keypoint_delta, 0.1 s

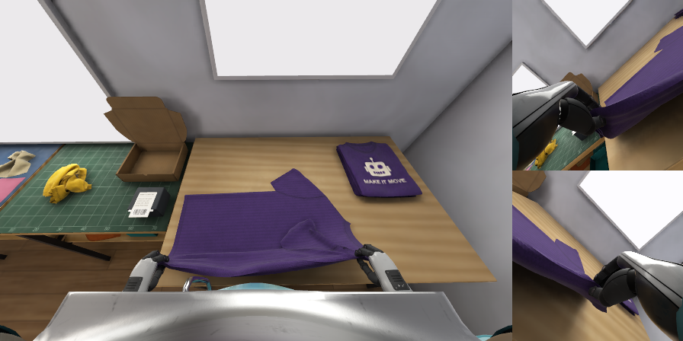R 309 561 104, 0 91 42, -2 -42 91, 0, tips 16 43 122, 20 58 125, 4 57 125. L -278 577 94, 0 90 43, 1 43 -90, 0, tips 15 -43 123, 21 -56 126, 3 -53 124. Base. Head 0 52. Camera 690, 0 79 62, 100 0 0

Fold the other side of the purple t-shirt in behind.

R500499500500499501500499501t504531482i500475488m500488493 L500498501500501499500502499t505466480i499527486m502511494 B500500500
